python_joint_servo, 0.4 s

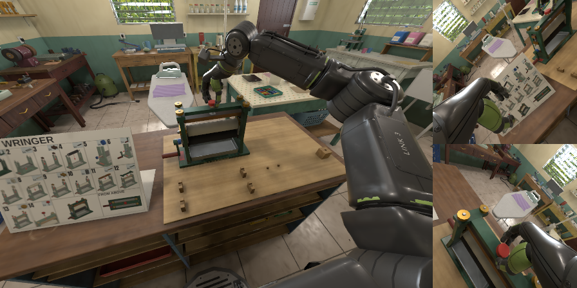R joints 109 36 -87 80 88 -72 24, 595 -145 283, 0 0 -100, 92 38 0, 34, tips 15 23 124, 24 72 125, 6 72 125, -10 40 66, -21 39 59. L joints 131 82 -84 119 103 -94 26, 353 331 339, 0 0 -100, -97 26 0, 40, tips 14 -20 124, 24 -74 126, 7 -75 125, -10 -40 66, -22 -40 59. Torso joints 431. Base. Head -16 42. Camera 103 -22 527, 71 -20 -67, -27 -96 0
right.servo_j([1.894, 0.627, -1.525, 1.399, 1.535, -1.252, 0.424])
right.gripper.move(0.034)
right.move_thumb(0.015, 0.023, 0.124)
right.move_index(0.024, 0.072, 0.125)
right.move_middle(0.006, 0.072, 0.125)
right.move_ring(-0.010, 0.040, 0.066)
right.move_little(-0.021, 0.039, 0.059)
left.servo_j([2.289, 1.432, -1.468, 2.068, 1.801, -1.638, 0.455])
left.gripper.move(0.040)
left.move_thumb(0.014, -0.020, 0.124)
left.move_index(0.024, -0.074, 0.126)
left.move_middle(0.007, -0.075, 0.125)
left.move_ring(-0.010, -0.040, 0.066)
left.move_little(-0.022, -0.040, 0.059)
torso.move(0.431)
base.move(0.000, 0.000, 0.000)
head.move(-0.274, 0.733)

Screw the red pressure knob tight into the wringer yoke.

right.servo_j([1.893, 0.627, -1.524, 1.399, 1.536, -1.250, 0.428])
right.gripper.move(0.025)
right.move_thumb(0.016, 0.034, 0.123)
right.move_index(0.023, 0.067, 0.125)
right.move_middle(0.006, 0.068, 0.124)
right.move_ring(-0.011, 0.040, 0.066)
left.servo_j([2.290, 1.432, -1.467, 2.069, 1.801, -1.638, 0.455])
left.move_thumb(0.015, -0.019, 0.124)
left.move_ring(-0.010, -0.040, 0.065)
left.move_little(-0.021, -0.040, 0.059)
